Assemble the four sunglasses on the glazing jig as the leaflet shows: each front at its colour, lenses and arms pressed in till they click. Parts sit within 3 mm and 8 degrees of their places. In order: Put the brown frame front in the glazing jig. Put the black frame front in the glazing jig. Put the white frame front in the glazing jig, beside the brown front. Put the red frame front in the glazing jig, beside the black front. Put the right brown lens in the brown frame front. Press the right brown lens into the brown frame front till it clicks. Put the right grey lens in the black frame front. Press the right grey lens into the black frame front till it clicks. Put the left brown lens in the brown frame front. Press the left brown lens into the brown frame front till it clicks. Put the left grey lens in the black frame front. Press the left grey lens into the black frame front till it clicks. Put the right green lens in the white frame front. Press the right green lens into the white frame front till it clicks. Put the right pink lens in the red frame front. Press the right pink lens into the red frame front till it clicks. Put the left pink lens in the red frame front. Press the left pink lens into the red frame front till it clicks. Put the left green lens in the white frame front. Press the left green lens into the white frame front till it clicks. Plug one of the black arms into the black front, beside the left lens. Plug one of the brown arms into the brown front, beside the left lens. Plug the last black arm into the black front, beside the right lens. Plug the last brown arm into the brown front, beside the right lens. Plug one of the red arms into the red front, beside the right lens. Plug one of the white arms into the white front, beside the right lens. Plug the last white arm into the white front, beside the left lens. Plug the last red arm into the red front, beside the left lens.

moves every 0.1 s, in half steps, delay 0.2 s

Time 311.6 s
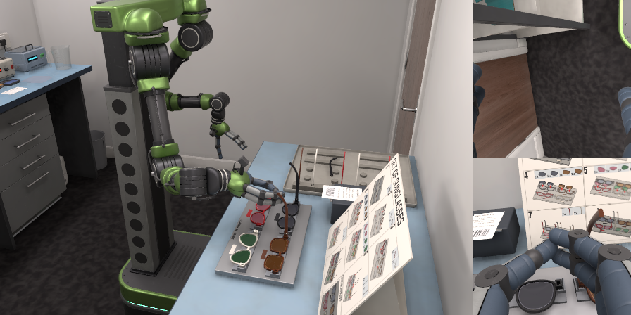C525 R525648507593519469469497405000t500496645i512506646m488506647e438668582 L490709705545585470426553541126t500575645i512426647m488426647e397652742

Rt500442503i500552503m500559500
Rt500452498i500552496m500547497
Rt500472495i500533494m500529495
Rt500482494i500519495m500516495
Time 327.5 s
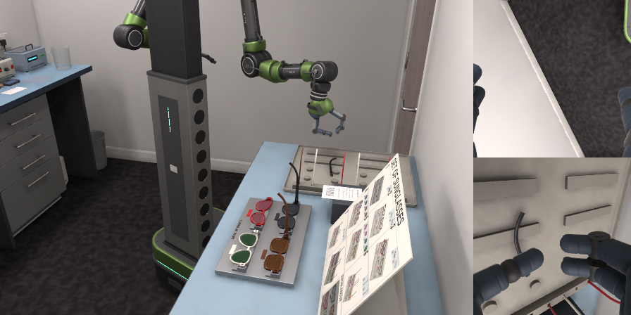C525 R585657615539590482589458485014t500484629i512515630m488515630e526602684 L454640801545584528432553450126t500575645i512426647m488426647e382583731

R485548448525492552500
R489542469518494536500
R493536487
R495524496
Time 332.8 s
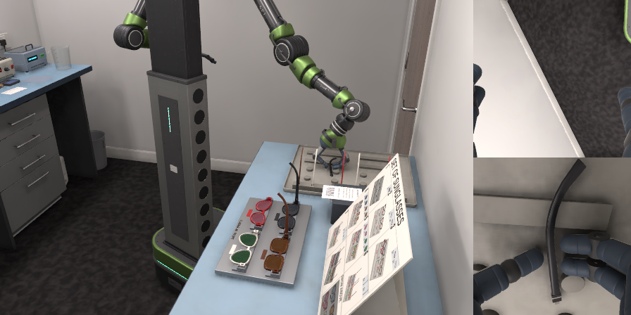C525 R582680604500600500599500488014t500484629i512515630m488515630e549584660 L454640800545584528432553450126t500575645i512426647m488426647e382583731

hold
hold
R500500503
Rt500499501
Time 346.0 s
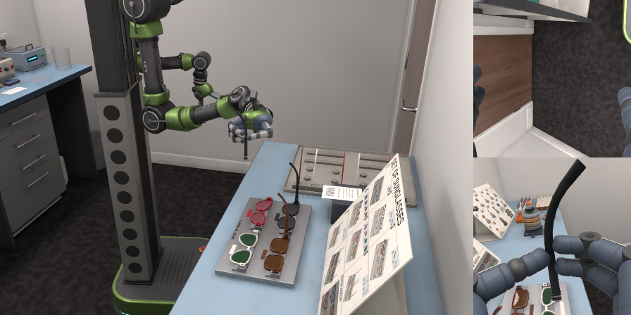C525 R503610511469509405405500531002t500490629i512509630m488509630e430631607 L474666709550584480419553525126t500575645i512426647m488426647e375608726

R499554502e500556500 L500554500e500556500
R499554502e500556500 L499554502e500556500
R499556502e500556500 L499556502e500556500
R499554502e500556500 L499556502e500556500
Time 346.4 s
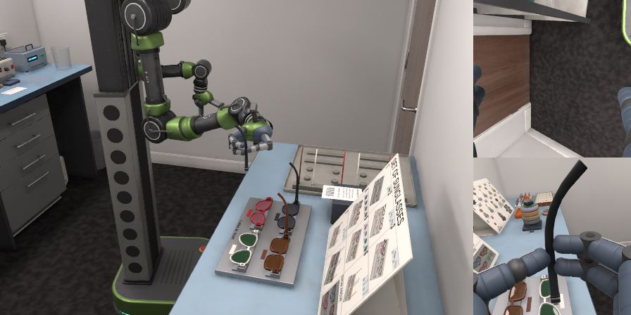C525 R503619511469509405405500531002t500490628i512509631m488509630e430640607 L474675709550584480419553525126t500575645i512426647m488426647e375617726

R499554502e500556500 L500556500e500556500
R500554500e500556500 L500556500e500556500
R500554500e500556500 L500554500e500556500
R500556500e500556500 L499556502e500556500
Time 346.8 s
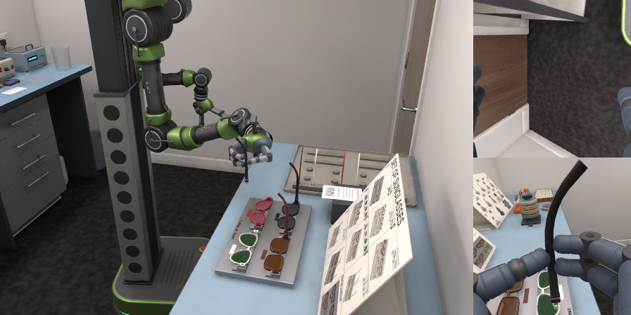C525 R503628511469509405405500531002t500490628i512509631m488509630e430649607 L474684709550584480419553525126t500575645i512426647m488426647e375626726

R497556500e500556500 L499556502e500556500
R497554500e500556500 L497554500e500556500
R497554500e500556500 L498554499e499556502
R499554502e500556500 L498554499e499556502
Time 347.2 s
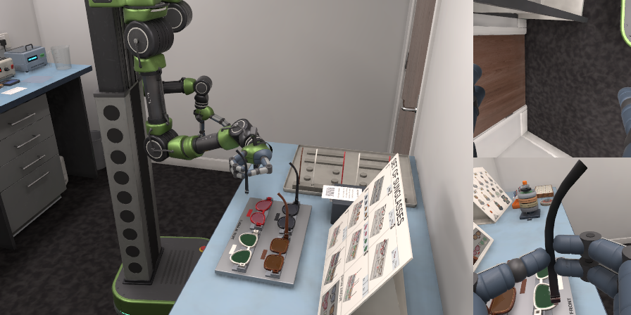C525 R503637511469509405405500531002t500490628i512509631m488509630e430658607 L474693709550585480419553525126t500575645i512426647m488426647e375635726

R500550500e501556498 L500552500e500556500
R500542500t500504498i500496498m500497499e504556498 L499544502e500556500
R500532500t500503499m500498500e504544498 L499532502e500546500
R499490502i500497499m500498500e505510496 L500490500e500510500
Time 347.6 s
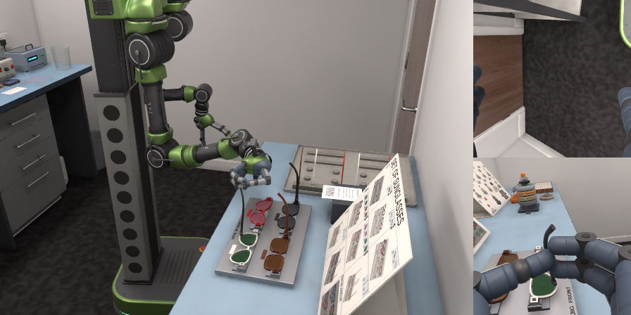C525 R503645511469509405405500531000t500494625i512505628m488504627e431667607 L474701709550584480419553525126t500575645i512426647m488426647e375644726

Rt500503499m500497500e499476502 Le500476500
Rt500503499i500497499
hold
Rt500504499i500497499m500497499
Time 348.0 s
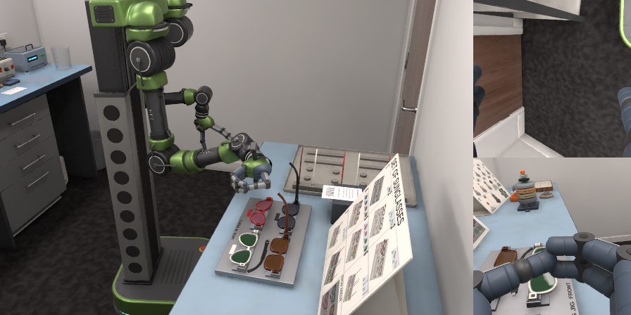C525 R503645511469509405405500531000t500495626i512504628m488504628e431667607 L474701709550584480419553525126t500575645i512426647m488426647e375644726

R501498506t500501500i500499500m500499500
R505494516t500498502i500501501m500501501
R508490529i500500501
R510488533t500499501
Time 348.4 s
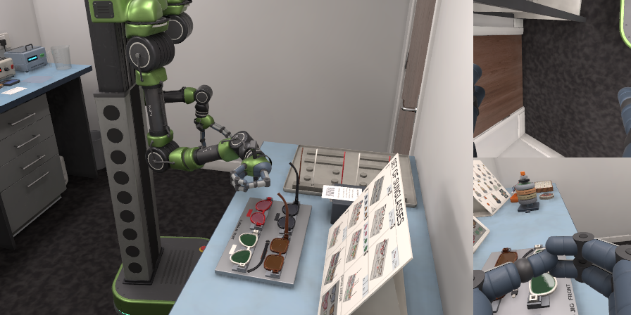C525 R503645511469509405405500531000t500495627i512504629m488504629e430666607 L474701709550584480419553525126t500575645i512426647m488426647e375643726

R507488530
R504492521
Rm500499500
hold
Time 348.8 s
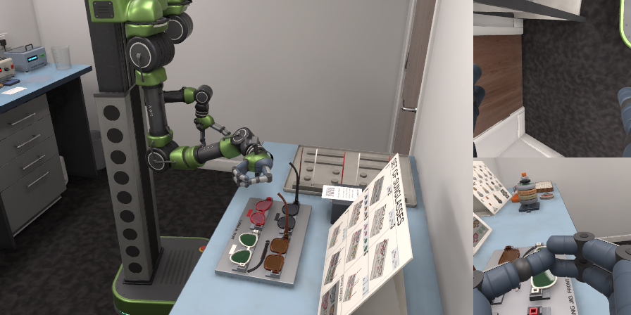C525 R504643516469509405405500531000t500494628i512504630m488504630e430666608 L474701709550584480419553525126t500575645i512426647m488426647e375643726

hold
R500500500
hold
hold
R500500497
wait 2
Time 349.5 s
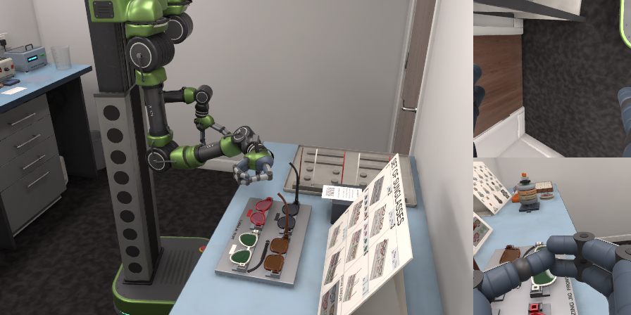C525 R504643517469509405405500531000t500494628i512504630m488504630e430666607 L474701709550584480419553525126t500575645i512426647m488426647e375643726

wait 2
Rt500499502i500501501m500501502
Rt500488511i500512510m500510508
Rt500463520i500531519m500531519
R499500502t500445517i500548518m500556517
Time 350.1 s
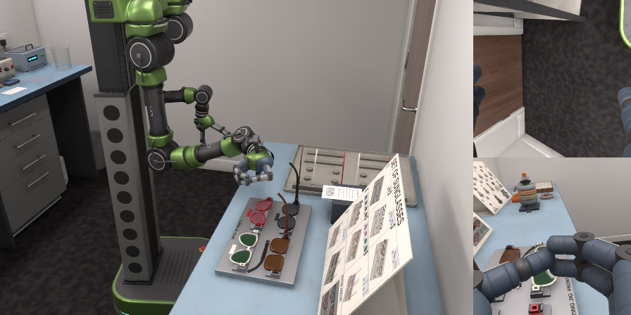C525 R504643516469509405405500531000t500493629i512505631m488505631e431666607 L474701709550584480419553525126t500575645i512426647m488426647e375643726

Rt500445506i500552508m500550510
Rt500464498i500540498m500536499
Ri500523495m500518496
Rt500494498i500512497m500512497
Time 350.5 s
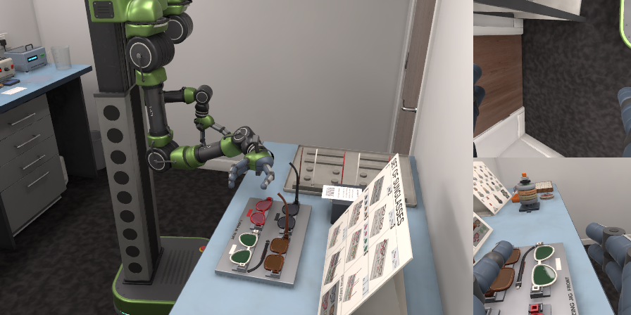C525 R504643517469509405405500531105t500436648i512557651m488558651e430666607 L474701709550584480419553525126t500575645i512426647m488426647e375643726

Rm500508498
R498500499503500500500
R498500496512500497500
R495502491525500494500
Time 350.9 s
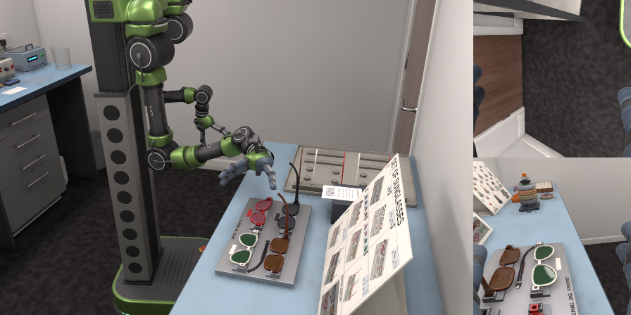C525 R504643517469509405405500531126t500425646i512574647m488573647e430666607 L474701709550584480419553525126t500575645i512426647m488426647e375643726

R493506482544500489500
R491512473559500485500
R490518464573500483500
R489524456580500481500
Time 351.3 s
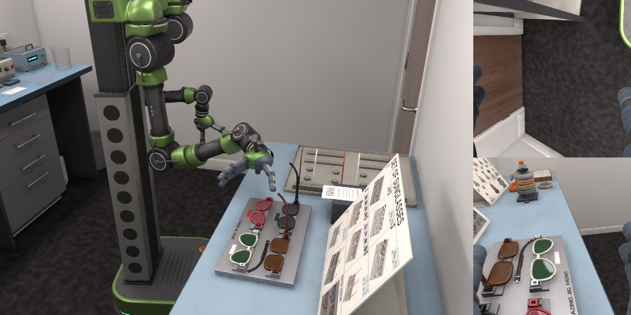C525 R504644515469525408405499532126t500425645i512575647m488574647e435666605 L474701709550584480419553525126t500575645i512426647m488426647e375643726

R488526453586498480500
R488528450587498479500
R486530449587498479500
R485532451587498479500
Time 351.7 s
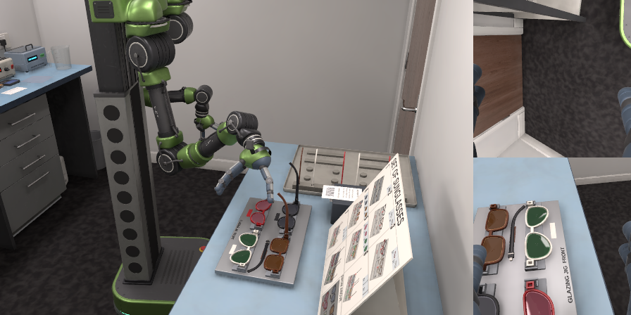C525 R502650508474565428405495531126t500425645i512575647m488574647e446663594 L474701709550584480419553525126t500575645i512426647m488426647e375643726

R483534449587500479500
R484536452584500479500
R485536458580500481500
R488536470566500483500
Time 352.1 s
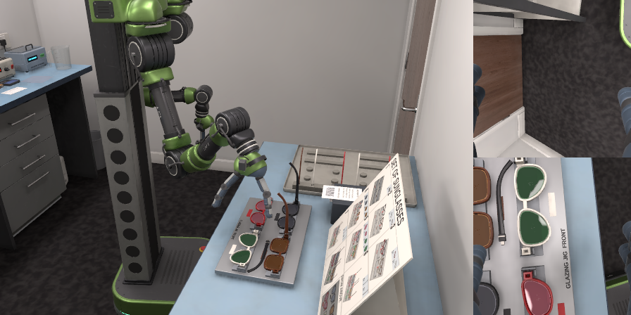C525 R500656501483593467404492527126t500425645i512575647m488574647e453656575 L474701709550584480419553525126t500575645i512426647m488426647e375643726

R491536483544500489500
R495532494
R497522500 L498500503
hold
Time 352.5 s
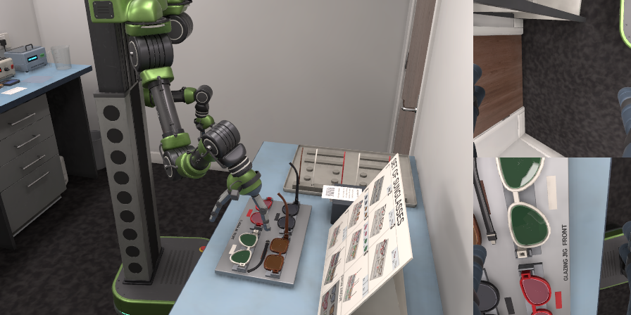C525 R499663496491600500403491524126t500425645i512575647m488574647e452652564 L474701708550585480419553526126t500575645i512426647m488426647e375643726

hold
hold
hold
hold
